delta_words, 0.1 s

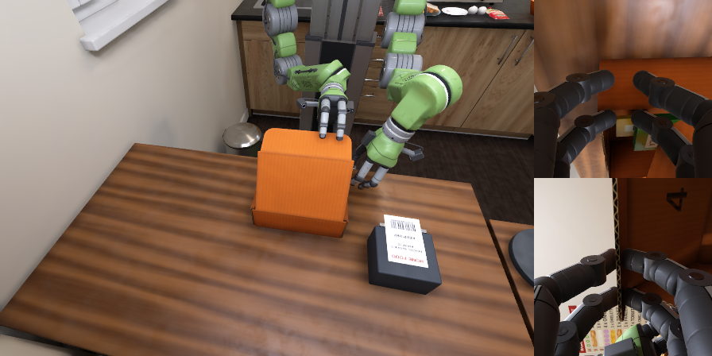R 128 386 442, -18 3 -98, 0 100 3, 0, tips 18 -8 146, 18 5 145, -18 5 146, -18 -8 147. L 206 507 421, -33 94 -2, -18 -8 -98, 14, tips 18 15 147, 18 -15 147, -18 -13 146, -18 15 147. Base. Camera 597, -3 76 65, 100 4 0

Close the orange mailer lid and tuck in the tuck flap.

R left 2 down 22 near 4 tipaway 2t500519489i500478487m500474485r500531481 L down 15 away 1 tipright 1 close 1t500500500i500500500m500471507r500500500 B500500500
